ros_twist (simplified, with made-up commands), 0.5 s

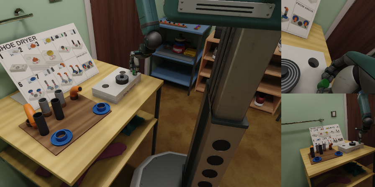R 309 -229 74, 10 6 -99, 57 -82 1, 22, tips 15 27 124, 24 64 126, 6 65 125. Base. Camera 104 637 577, 15 -79 -59, -98 -20 2

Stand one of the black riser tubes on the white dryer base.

twist: {linear: {x: 0.003, y: 0.004, z: 0.032}, angular: {x: 0.00, y: 0.00, z: 0.02}}
gripper: {position: 0.028}
thumb: {thumb_x: 0.000, thumb_y: -0.004, thumb_z: 0.000}
index: {index_x: 0.000, index_y: 0.006, index_z: 0.000}
middle: {middle_x: 0.000, middle_y: 0.005, middle_z: 0.000}
cmd_vel: {linear: {x: 0.000, y: 0.000}, angular: {z: 0.000}}
